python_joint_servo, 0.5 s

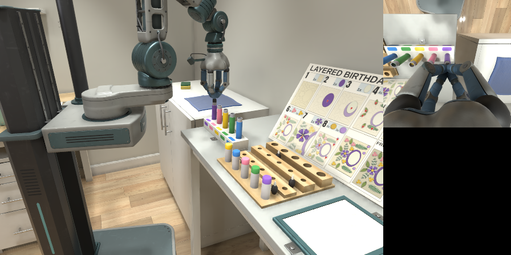R joints -9 -20 -6 136 0 49 -31, 447 144 148, 1 0 -100, 52 86 1, 1, tips 0 -9 158, 10 0 157, 0 10 158, -9 0 158. Torso joints 593. Base. Camera 255 -813 406, 9 92 -38, 99 -11 -3
arm.servo_j([-0.150, -0.345, -0.098, 2.380, 0.003, 0.852, -0.533])
arm.gripper.move(0.001)
arm.move_thumb(0.000, -0.009, 0.158)
arm.move_index(0.010, 0.000, 0.157)
arm.move_middle(0.000, 0.010, 0.158)
arm.move_ring(-0.009, 0.000, 0.158)
torso.move(0.593)
base.move(0.000, 0.000, 0.000)

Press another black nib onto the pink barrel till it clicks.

arm.gripper.move(0.017)
arm.move_thumb(0.000, -0.018, 0.158)
arm.move_index(0.018, 0.000, 0.157)
arm.move_middle(0.000, 0.018, 0.158)
arm.move_ring(-0.018, 0.000, 0.157)
